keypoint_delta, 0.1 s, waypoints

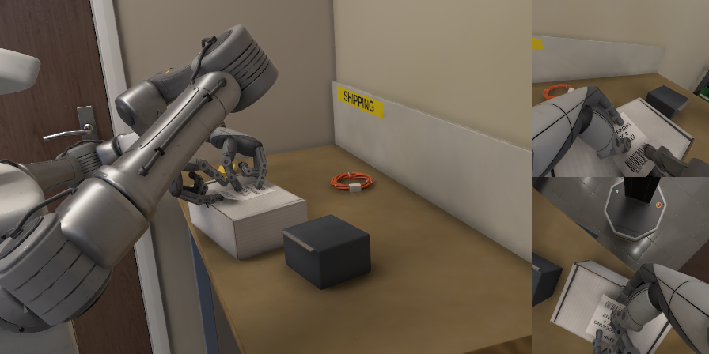R -132 398 1121, 86 46 23, -42 88 -23, 7, tips 16 35 134, 16 67 136, 7 50 83, -11 43 71. L -73 406 1158, 6 75 -66, -99 -3 -13, 15, tips 15 -28 134, 16 -71 135, 6 -47 81, -11 -44 71. Base. Camera 506, -3 32 95, 100 9 0

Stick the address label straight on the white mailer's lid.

R497501499502495500498503498t500500500i499505501m500500500r500500500 L501505501493499498505500500t500500500i497487501m500500500r500500500 B500500500
